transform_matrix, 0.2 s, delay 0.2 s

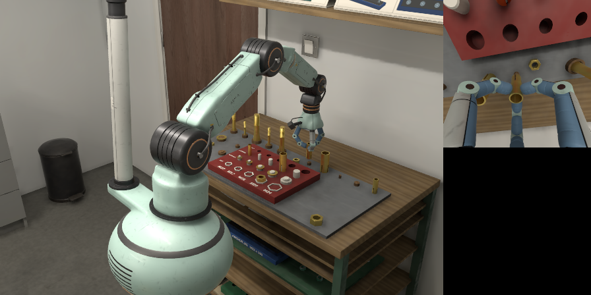R 630 100 902, 0 0 -100, 64 77 0, 16, tips 0 -17 132, 13 7 132, -14 8 132. Base. Camera -627 -891 1681, 58 69 -44, 76 -65 -3
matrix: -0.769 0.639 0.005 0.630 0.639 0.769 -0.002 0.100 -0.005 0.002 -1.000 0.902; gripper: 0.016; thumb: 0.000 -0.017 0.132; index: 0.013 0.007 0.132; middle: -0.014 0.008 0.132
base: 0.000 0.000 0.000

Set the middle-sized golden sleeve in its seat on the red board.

matrix: -0.769 0.639 0.002 0.565 0.639 0.769 -0.002 0.129 -0.003 0.000 -1.000 0.932; gripper: 0.001; thumb: 0.000 -0.014 0.130; index: 0.007 0.004 0.128; middle: -0.009 0.005 0.128
